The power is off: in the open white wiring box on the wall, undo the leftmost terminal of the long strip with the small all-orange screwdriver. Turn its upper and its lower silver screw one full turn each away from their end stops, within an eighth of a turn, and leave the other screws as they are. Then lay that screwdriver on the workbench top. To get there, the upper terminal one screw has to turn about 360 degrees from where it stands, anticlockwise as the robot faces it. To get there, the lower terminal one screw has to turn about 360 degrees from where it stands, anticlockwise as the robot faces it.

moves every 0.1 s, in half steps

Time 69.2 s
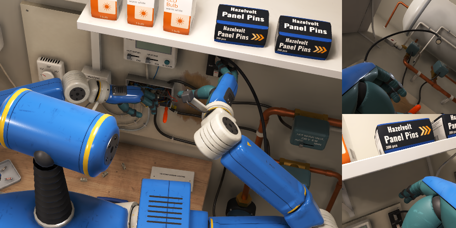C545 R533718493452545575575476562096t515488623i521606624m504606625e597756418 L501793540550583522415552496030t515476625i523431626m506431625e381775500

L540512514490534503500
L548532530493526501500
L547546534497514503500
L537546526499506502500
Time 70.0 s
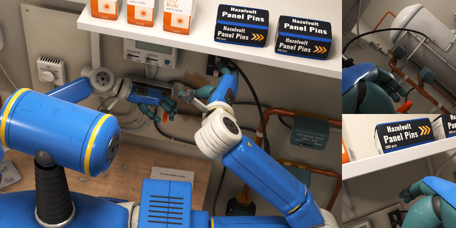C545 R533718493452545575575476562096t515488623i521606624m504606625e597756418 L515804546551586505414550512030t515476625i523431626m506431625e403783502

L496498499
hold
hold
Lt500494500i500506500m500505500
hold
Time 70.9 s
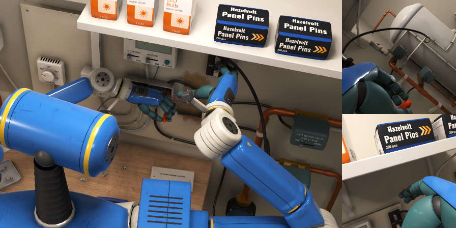C545 R533718493452545575575476562096t515488623i521606624m504606625e597756418 L515804547551586505414550512015t516468625i524439626m506438625e403783502

Lt499495500i500507500m500505500
Lt499499500i500504500m500505500
Li500501499m500505500
Lt500495498i499506498m500501499
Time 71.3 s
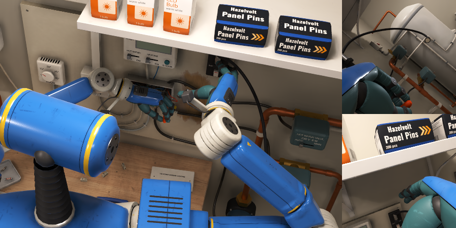C545 R533718493452545575575476562096t515488623i521606624m504606625e597756418 L515804547551586505414550512008t515467625i524444627m506444626e403783502

Lt501488496i499508497m500502498
Lt502482494i498510497m500505497
Lt502481494i498511497m499507497
L497498497i497511496
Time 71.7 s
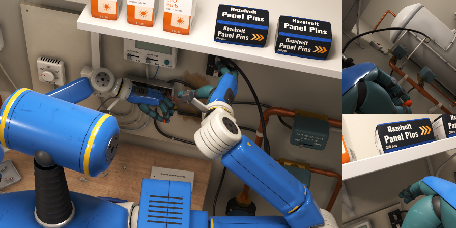C545 R533718493452545575575476562096t515488623i521606624m504606625e597756418 L514804547551586505414550512006t515464624i525444627m506444625e403783502

hold
hold
hold
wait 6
L498498495
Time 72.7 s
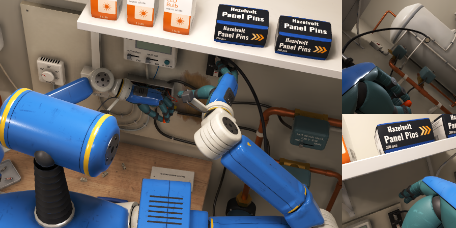C545 R533718493452545575575476562096t515488623i521606624m504606625e597756418 L514805546551586505414550512005t515464625i524445626m506444625e403784502

L497498490
L496498488
L498498484
L497498480e493498501
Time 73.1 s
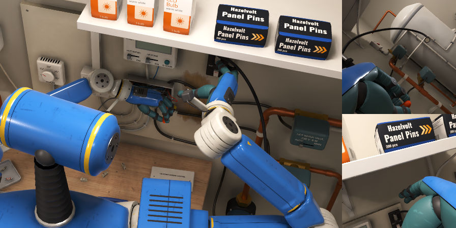C545 R533718494452545575575476562096t515488623i521606624m504606625e597756418 L514805546551586506414550511005t514464625i524445626m506444625e402784502

L498500473e491498501
L496500466
L496500462
L497498460
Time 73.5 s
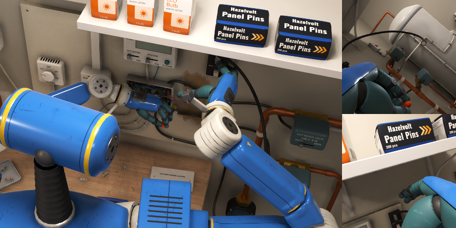C545 R533718494452545575575476562096t515488623i521606624m504606625e597756418 L514805542551586506414550511005t514465625i524445626m506444625e399784502

L496500457
L496502457
L497500471
L497498486
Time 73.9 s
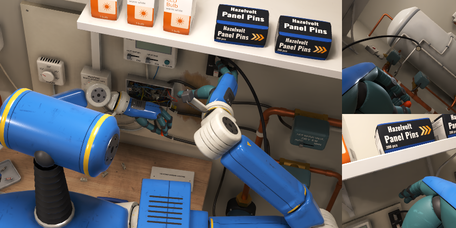C545 R533718494452545575574476562096t515488623i521606624m504606625e597756418 L514806534551586506414550512005t514465625i524445626m506444625e395784501

hold
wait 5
Ri501500500m501500500
Ri502500500m502500500
Ri502500500
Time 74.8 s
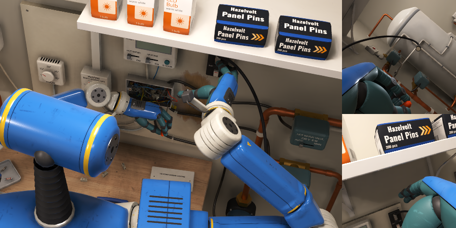C545 R533718493452545575575476562096t515488623i523605624m506606625e597756418 L514806534551586505414550512005t514465625i524445626m506444625e395784501

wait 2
Lt504482494i498511496m500507496
hold
R497498497t500505501i501493501m500494500 L495496496t504479492i497512495m500508495
R503504493499494502500t500511501i500485501m500488500 L488494497498502499500t505473489i496515494m500511495
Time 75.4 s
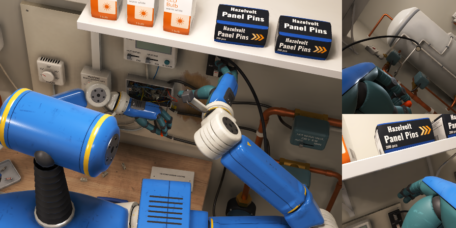C545 R533718493452545575575476562096t515489623i524603625m506605625e597756418 L513806534551586505414550512005t515465625i525445626m506444625e395784501

R510512491499488504500t500514501i500486501m500488500 L477492499497504501500
R519524486498478506500t500513500i500489500m500488500 L462488502494508504500t505472488
R526532484495472507500t500512500i500489500m501488500 L453486505493510506500t504472488i495515493m498511494
R532538480494468509500t500512500i500489500m501488500 L444484505493510508500e478484502
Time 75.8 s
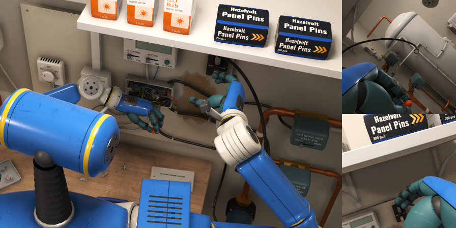C545 R537723491439544566565480574063t515507624i524584626m506587625e596770418 L506804535549587499414548514005t515464625i523445626m507444625e392784501

R536542480494464509500t500513500i500489500m500488500 L438482505492510510500e475478503
R534544479494462509500t500511500i500489500m500488500 L433480505492510510500e475476503
R534544479494462509500t500510500i500495500m500488500 L434482508492510510500
R530548480496462509500t500507500i500494500m500495500 L435486512497508514500
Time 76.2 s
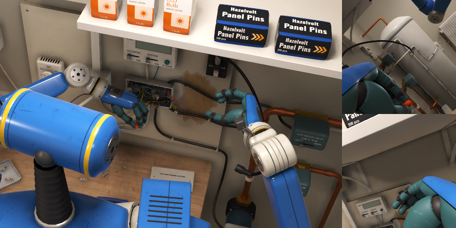C545 R543731487424542549548486587039t515520624i524573626m507573625e591791418 L495802536543590493412544517005t516464625i521445626m506445624e387780501

R526556483500460511500t500502500m500496500 L437490518500504515500
R516564487505462509500t500499500i500499500m500499500 L445492525503502514500
R505570493511464509500t500506499i500496499m500495499 L457494532502500512500
R488574502522470509500t500502500i500499500m500499500 L475494535
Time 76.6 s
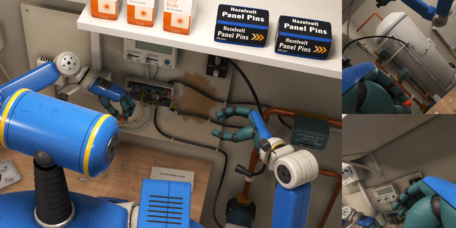C545 R546745484410534527523484596029t515524624i524569625m507568625e581809419 L484800542534594493408535519005t516464625i521445626m506445624e384776501

R475576509529476509500t500506499i500496499m500497499 L490496535
R462572515534486507500t500499500i500501500m500501500 L500500528t503473488m499509495
R452568517536492506500 L501498520
R447564520541496506500
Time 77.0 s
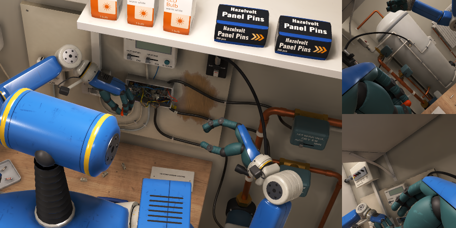C545 R539759488406523525515463592029t515525624i524569625m507569625e560828420 L484801548534594492408535519005t516464624i521444626m506445624e387775502

R444560521541498506500
R442558520541500506500e370552486
R444558521538500507500e388534463
R446560521538500507500e407520452
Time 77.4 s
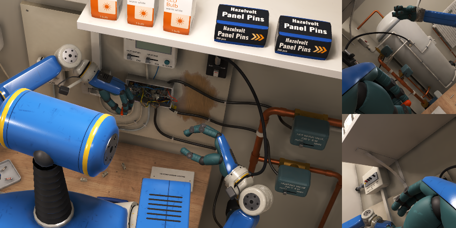C545 R528771492405511529517440578029t515525624i524569625m507569625e534839418 L483801548534594493408535519004t516464624i521444626m506445624e388775502

R448560522538500507500e418512456 L499496497t502473489m500509496
R446560521541500506500e430508465
R447560524541500506500e442504477
R448560528541502506500e456500487
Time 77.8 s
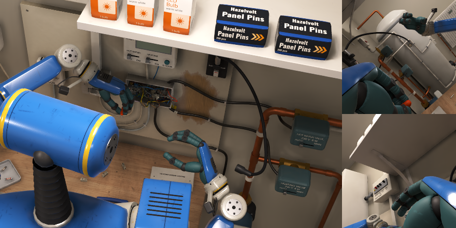C545 R518783498405498530520422559029t515525624i524569625m507569625e520841411 L483800548534594493408535519005t515464625i521444626m507444625e388775502

R447560535540504503500e468500500
R451556543539506500500e484500517
R454554555538510496500e500502532 Lt501473489i499516494m499510495
R460550568536514491500e521502543
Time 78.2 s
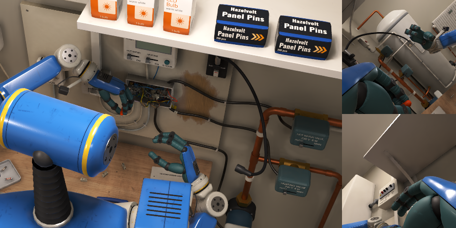C545 R509794507406490533523410536029t515525624i524569625m507569625e515841413 L483800548534594493408535519005t515464625i522445626m507444625e388775502

R466544579533520487500e537500552
R475536589530524484500e550498559 L501498498
R484528593525528482500e554494563
R491522598519530480500e545490565 Lt503472488i498514494
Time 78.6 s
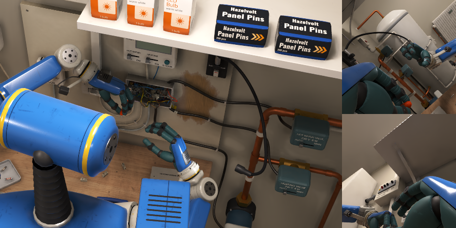C545 R504801526412492546517403515029t515525624i524569625m507569625e523841423 L483801548534594493408535519005t514464625i523446626m507444625e388775502

R495516597515532478500e520488568
R498510592513530479500e500488569
R498508585512528481500e493488566 Li498512495m498512494
R497506572510524485500e502488553
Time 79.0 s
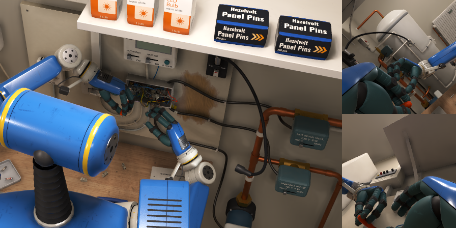C545 R504804545421498562506400504029t515525624i524569625m507569625e525838437 L483801548534594493408535519005t514464625i525446626m506443625e388775502

R498504559507520488500e511488541
R500504543506516490500e511490530
R500502528505512493500
R499500513
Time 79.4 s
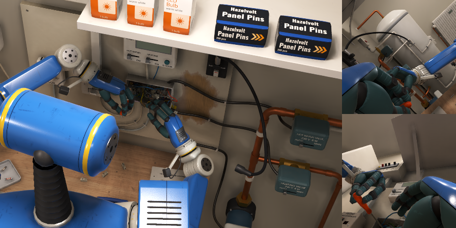C545 R505805553427499569501400500029t515525624i524569625m507569625e527837443 L483801548534594493408535519004t513464625i526446626m506443625e388775502

Lt505472488
R499496497
hold
hold
hold
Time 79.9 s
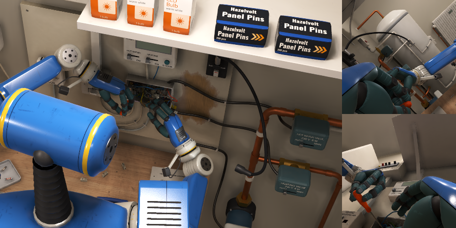C545 R505805554428500569500400500029t515525624i524569625m507569625e526836444 L483801548534594493408535519005t514464625i526446626m506443625e388775502

hold
R500494496 L501496496
Lt506472488
R500494496
hold
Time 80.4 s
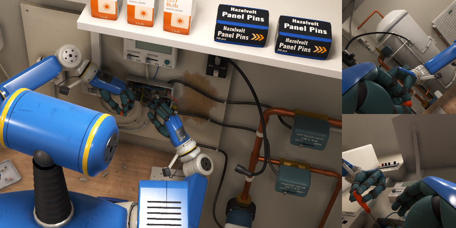C545 R505805554428500569500400500029t515525624i524569625m507569625e526837443 L484801548534594493408535519005t515464625i526446626m506443625e388775502

hold
R499498497 Li495514495
Rt500499501i500502501
Rt500491502i499511502m499493496
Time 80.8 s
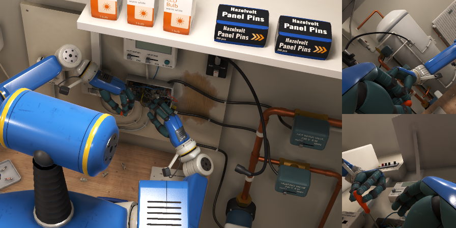C545 R505805554428500569500400500031t515524625i524571626m507569625e526837443 L484801548534594493408535519005t516464625i525445627m506444625e388775502

Rt500479502i497523502m498479478
Rt500473500i494527500m499477463
Rt500473497i493522497m502484459
Rt500482496i494514496m502495473 Li495515493
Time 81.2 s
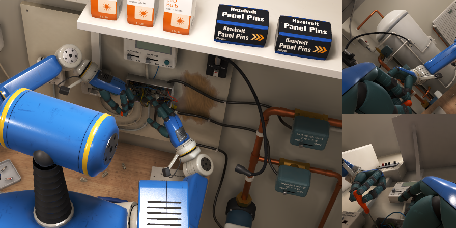C545 R505805554428500569500400500063t515494625i517601625m506544583e526837443 L484801548534594493408535519005t516464625i525445627m506444625e388775502

Ri497507498m500500488
Rt500496499m500500495
hold
hold
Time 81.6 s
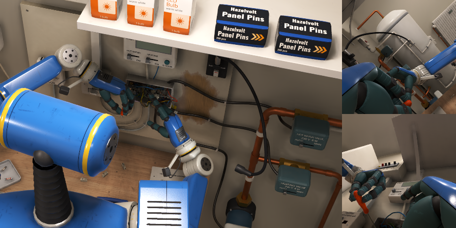C545 R505805554428500569500400500072t515487623i515605624m506544575e526837443 L484801548534594493408535519005t516464625i523445626m506444625e388775502

hold
hold
Rt500512502i500484502 L499498497497498501500t502473488m500510495
Ri500483502 L499498497497496501500
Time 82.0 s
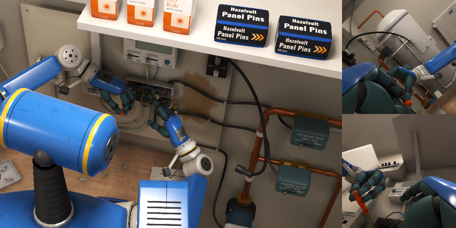C545 R505805554428500569500400500061t515494624i515596626m506544574e526837443 L484801548534594492408535518005t516464625i523445626m506444625e388775502

Rt500513501i500486501 L501496498495494502500
Rt500510500i500490500 L501496498495492502500
Rt500509499i500490499 L501496498495492502500
Rt500510500i500490500 L499498497496492500500
